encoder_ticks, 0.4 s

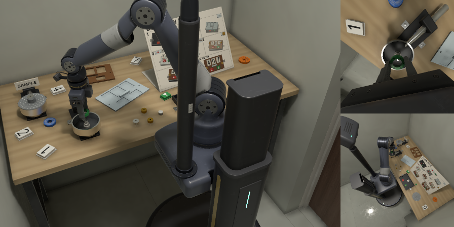R joints -56 38 84 0 58 -5, 322 392 111, 0 0 -100, 88 -48 0, 38. Torso joints 498. Base. Camera -781 544 994, 69 -33 -64, -43 -91 0
1409,2480,3004,2049,2705,1986,38,498,0,0,2048

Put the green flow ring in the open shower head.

1411,2532,3024,2049,2634,1983,28,498,0,0,2048
